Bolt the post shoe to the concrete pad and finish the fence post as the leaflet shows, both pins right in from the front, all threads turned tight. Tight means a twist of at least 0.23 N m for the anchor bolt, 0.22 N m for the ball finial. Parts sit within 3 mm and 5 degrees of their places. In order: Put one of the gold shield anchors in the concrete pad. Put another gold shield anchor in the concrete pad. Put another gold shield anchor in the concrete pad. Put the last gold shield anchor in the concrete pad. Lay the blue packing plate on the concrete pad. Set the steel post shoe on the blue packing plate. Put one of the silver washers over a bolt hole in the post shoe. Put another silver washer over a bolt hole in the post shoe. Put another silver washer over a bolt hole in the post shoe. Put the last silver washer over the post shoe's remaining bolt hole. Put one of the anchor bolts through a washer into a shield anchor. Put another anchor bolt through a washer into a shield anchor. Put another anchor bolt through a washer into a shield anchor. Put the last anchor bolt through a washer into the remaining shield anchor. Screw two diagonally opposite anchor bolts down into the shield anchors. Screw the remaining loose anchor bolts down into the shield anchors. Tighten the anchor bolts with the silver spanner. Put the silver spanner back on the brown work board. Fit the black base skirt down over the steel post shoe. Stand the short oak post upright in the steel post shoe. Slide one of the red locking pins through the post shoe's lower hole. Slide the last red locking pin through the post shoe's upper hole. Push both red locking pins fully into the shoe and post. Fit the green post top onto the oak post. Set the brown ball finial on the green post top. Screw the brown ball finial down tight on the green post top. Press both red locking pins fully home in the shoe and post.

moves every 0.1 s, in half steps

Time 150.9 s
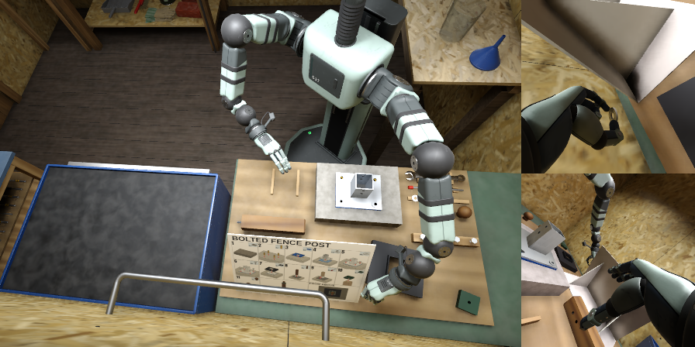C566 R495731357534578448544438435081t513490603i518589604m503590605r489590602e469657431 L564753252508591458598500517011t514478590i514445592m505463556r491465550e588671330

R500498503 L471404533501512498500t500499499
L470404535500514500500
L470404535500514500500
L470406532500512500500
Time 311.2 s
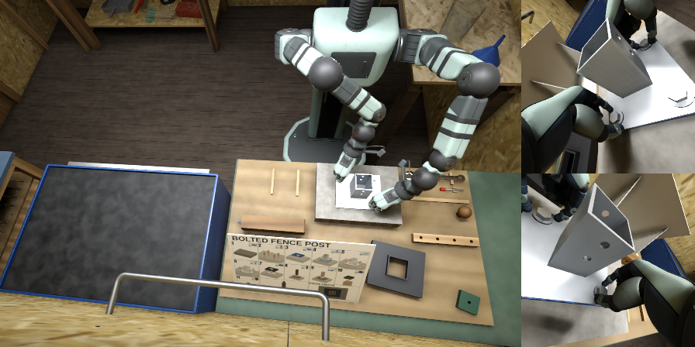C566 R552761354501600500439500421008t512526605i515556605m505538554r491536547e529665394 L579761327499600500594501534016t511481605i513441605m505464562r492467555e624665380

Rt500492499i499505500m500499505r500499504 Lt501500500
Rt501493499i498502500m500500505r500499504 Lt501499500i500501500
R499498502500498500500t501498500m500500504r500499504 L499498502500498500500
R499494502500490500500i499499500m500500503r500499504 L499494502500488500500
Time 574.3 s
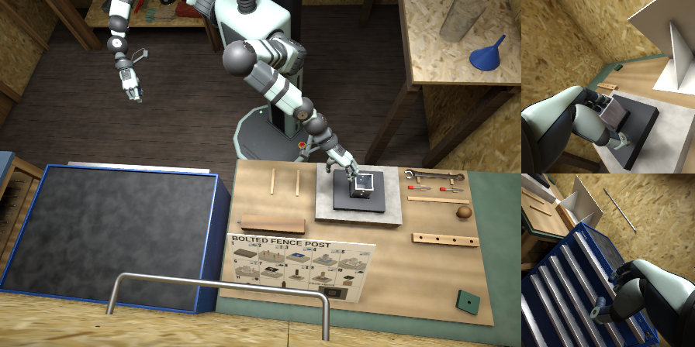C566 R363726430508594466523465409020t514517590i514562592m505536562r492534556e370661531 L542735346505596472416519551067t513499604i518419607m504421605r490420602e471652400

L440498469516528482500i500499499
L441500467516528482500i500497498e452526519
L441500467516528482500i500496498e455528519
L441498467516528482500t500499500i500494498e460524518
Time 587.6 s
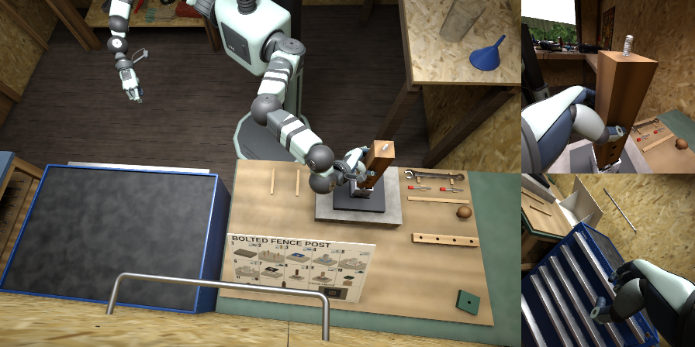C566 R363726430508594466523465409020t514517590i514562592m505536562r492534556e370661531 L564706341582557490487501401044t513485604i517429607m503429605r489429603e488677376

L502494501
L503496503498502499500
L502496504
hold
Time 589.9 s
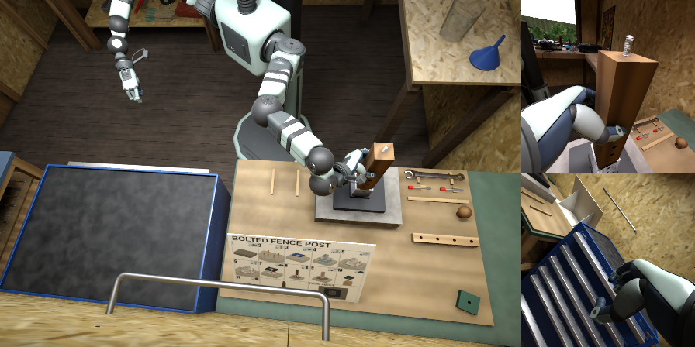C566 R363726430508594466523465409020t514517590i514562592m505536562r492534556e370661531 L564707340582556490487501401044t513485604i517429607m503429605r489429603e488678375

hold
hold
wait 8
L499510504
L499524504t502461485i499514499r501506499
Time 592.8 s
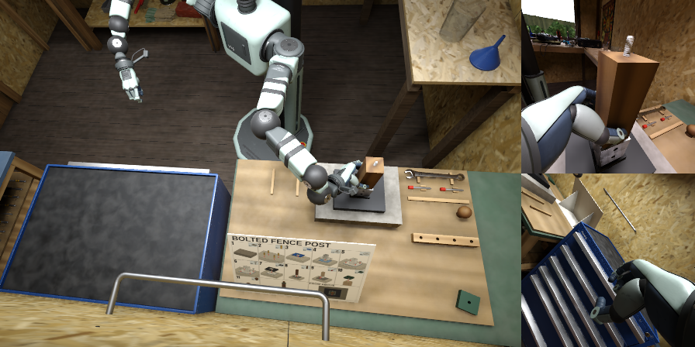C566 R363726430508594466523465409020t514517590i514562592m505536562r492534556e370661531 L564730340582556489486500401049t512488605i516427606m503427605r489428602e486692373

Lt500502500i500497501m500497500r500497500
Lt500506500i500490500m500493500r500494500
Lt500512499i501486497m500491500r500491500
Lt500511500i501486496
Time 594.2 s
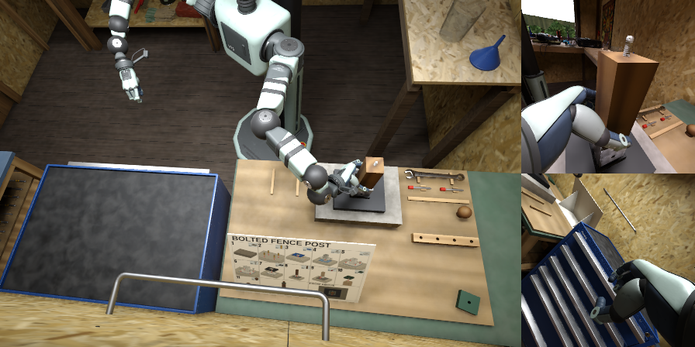C566 R363726430508594466523465409020t514517590i514562592m505536562r492534556e370661531 L564730340582556489486500401070t512500604i518414605m503421605r489420602e486692373

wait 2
Li500501500
Li500502500
hold
Li500502500
Li500502500
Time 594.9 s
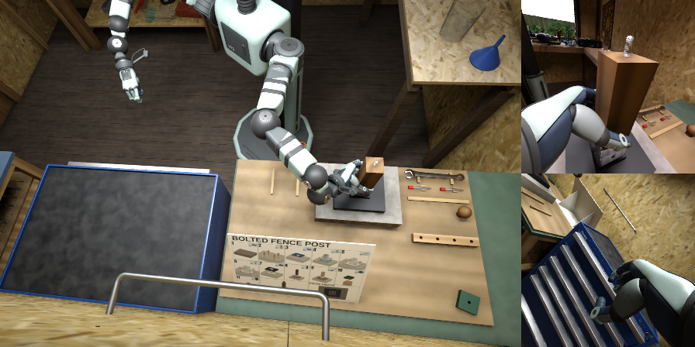C566 R363726430508594466523465409020t514517590i514562592m505536562r492534556e370661531 L564730340582556489486500401068t512500604i517419605m503421605r489420602e486692373

L502500501
hold
hold
hold
L481492507
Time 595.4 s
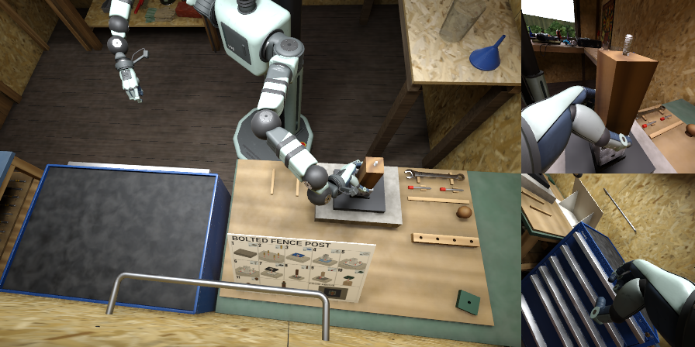C566 R363726430508594466523465409020t514517590i514562592m505536562r492534556e370661531 L564730340582556489486500401067t512500604i517421605m503421605r489420602e486692373

L458486509
L447484510
L444484507499498502500
L445480503495494503500
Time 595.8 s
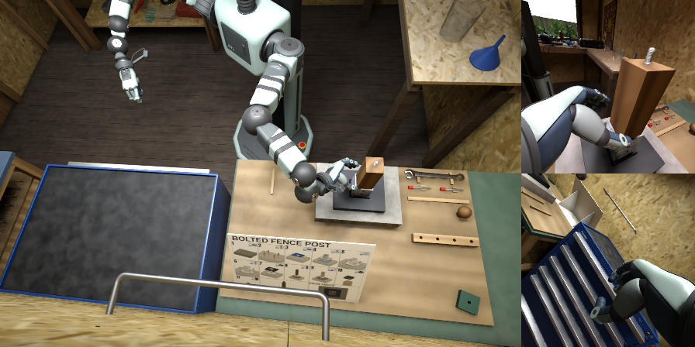C566 R362726430508594466523465409020t514517590i514562592m505536562r492534556e370661531 L553727341582557489487500401067t512500604i517421605m503421605r489420602e480688376

L449478498488488505500
L453478491481482507500
L455476485477476512500
L456476483475476513500
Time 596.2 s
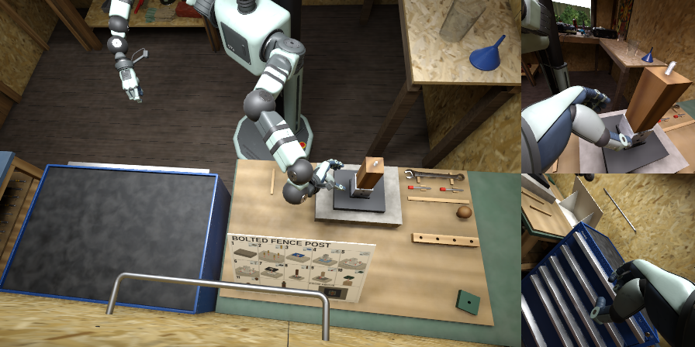C566 R363726430508594466523465409020t514517590i514562592m505536562r492534556e370660531 L542723339579560492500487401067t512500604i517421605m503421605r489420602e485672378

L456474483473476513500
L456474483474476512500
L455474485474474512500
L456476483474476512500
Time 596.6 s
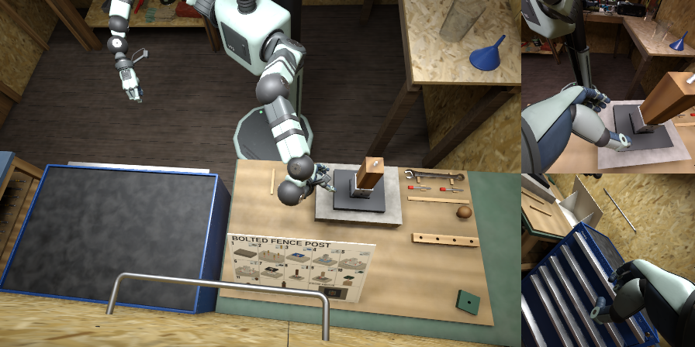C566 R363726430508594466523465409020t514517590i514562592m505536562r492534556e370661531 L531717335575566494521468407067t512500604i517421605m503421605r489420602e494662381

L456476483474476515500
L456476483474476515500
L456474483474474512500
L455474485474476512500
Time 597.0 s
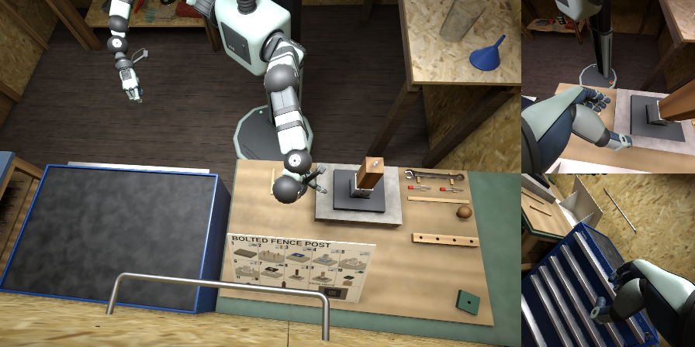C566 R363726430508594466523465409020t514517590i514562592m505536562r492534556e370661531 L521712331568573494542455421067t512500604i517421605m503421605r489420602e500657384

L455474485474476512500
L455476485474476512500
L456476486474476512500
L458474485474476512500
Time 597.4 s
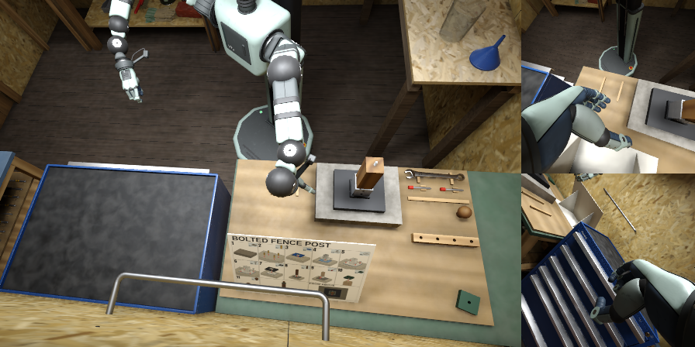C566 R363726430508594466523465409020t514517590i514562592m505536562r492534556e370661531 L511707327563577492559446441067t512500604i517421605m503421605r489420602e502652387

L458476485475476513500
L455476485474476515500
L455476485473476513500
L456474486474476512500
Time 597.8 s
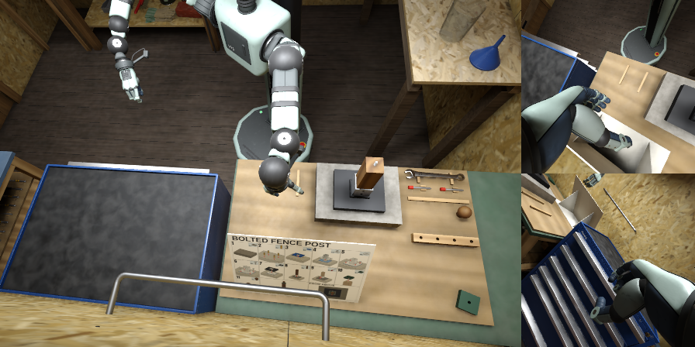C566 R363726430508594466523465409020t514517590i514562592m505536562r492534556e370661531 L500702323556582487574443465067t512500604i517421605m503421605r489420602e502648390

L456476486474476512500
L455476485474476512500
L455476485475476513500
L455474485473476513500
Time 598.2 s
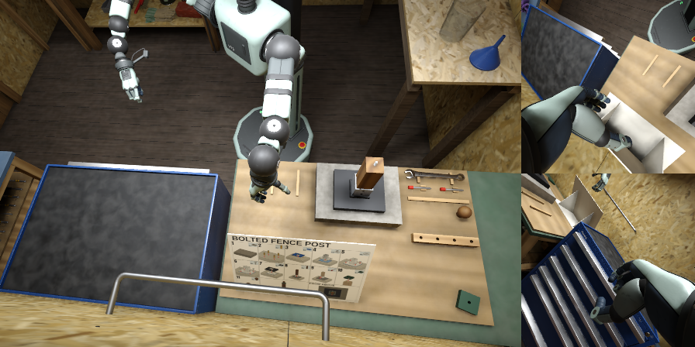C566 R363726430508594466523465409020t514517590i514562592m505536562r492534556e370661531 L490697319551584482584446490067t512500604i517421605m503421605r489420602e501644395

L455476485473476513500
L455476485474476512500
L455476485474474512500
L456476486474476512500
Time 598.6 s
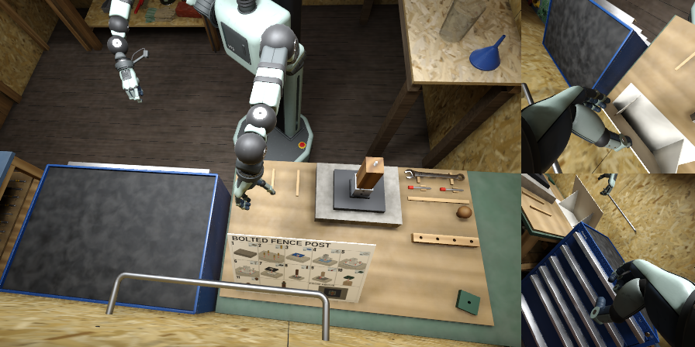C566 R363726430508594466523465409020t514517590i514562592m505536562r492534556e370661531 L479692315548584474588455517067t512500604i517421605m503421605r489420602e498640400

L456476486473476513500
L455476485474476515500
L455476485475476513500
L455478485474476512500
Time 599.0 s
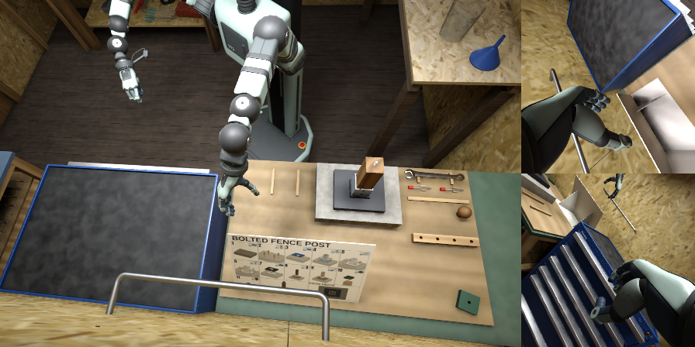C566 R363726430508594466523465409020t514517590i514562592m505536562r492534556e370661531 L469687311544583467586470541067t512500604i517421605m503421605r489420602e493638404

L455478485474476512500
L461478487477478512500
L465480488478482510500
L472484489482484508500
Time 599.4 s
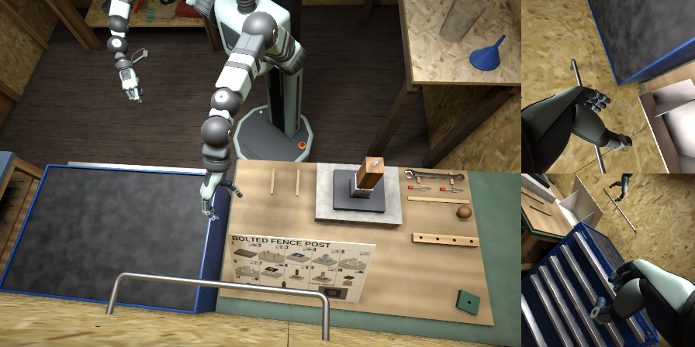C566 R362726430508594466523465409020t514517590i514562592m505536562r492534556e370661531 L459682308543580460580487559067t512500604i517421605m503421605r489420602e487638408

L474486491483484507500
L474486491483486507500
L477488493486488507500
L487492497492492503500
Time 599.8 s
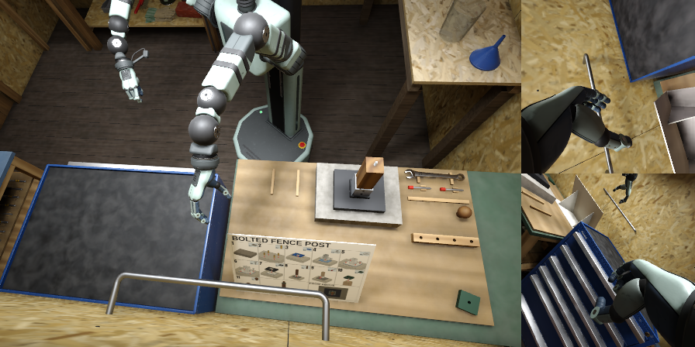C566 R362726430508594466523465409020t514517590i514562592m505536562r492534556e370660531 L453679305544578455573498568067t512500604i517421605m503421605r489420602e481639409

hold
hold
L504498501
B500501501
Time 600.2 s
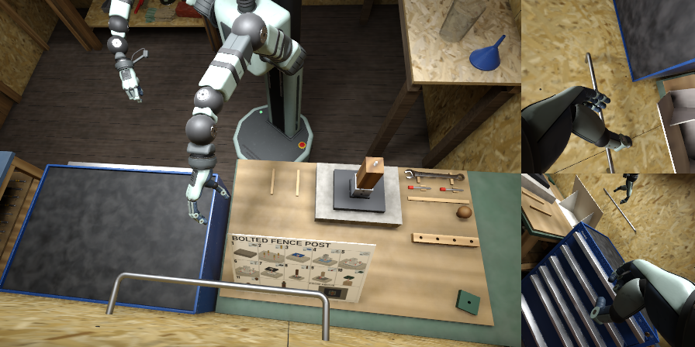C566 R363726430508594466523465409020t514517590i514562592m505536562r492534556e370660531 L453679305544578455572499569067t512500604i517421605m503421605r489420602e481639409

B496507509
B489518525
B482530541
L522502496500500503500 B475540555
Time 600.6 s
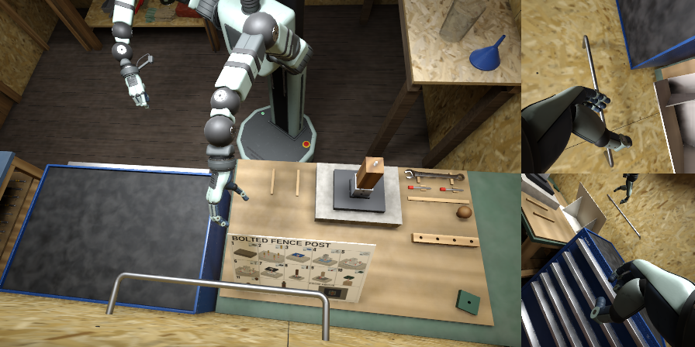C566 R374727420511593466529464411020t514517590i514562592m505536562r492534556e376660520 L472678302548577458567499574067t512500604i517421605m503421605r489420602e495639407

B471545562
B470547566
B472544562
B475539554
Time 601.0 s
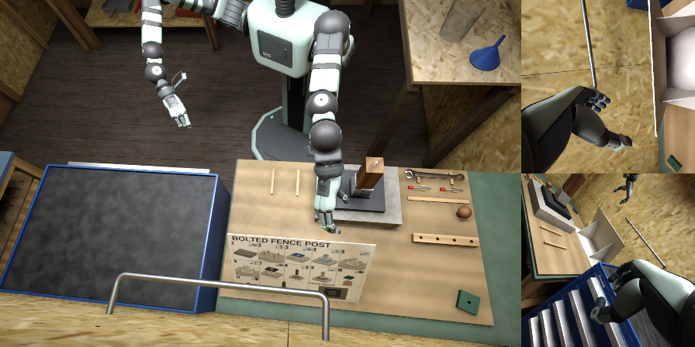C566 R417726396516594469546465418020t514517590i514562592m505536562r492534556e396660495 L537679298554578468552500586067t512500604i517421605m503421605r489420602e535639407

L488496505 B481530542
B489518525
B496508512
B498510512
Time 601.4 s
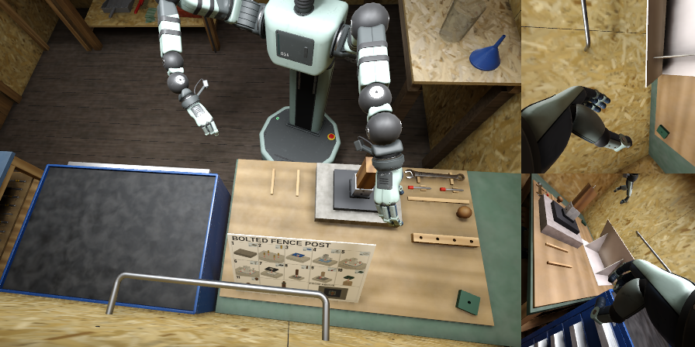C566 R436726388519594471553465423020t514517590i514562592m505536562r492534556e407661485 L564679302556578473544500590067t512500604i517421605m503421605r489420602e553639409

B496522525
B493536541
B490547554
B488553561
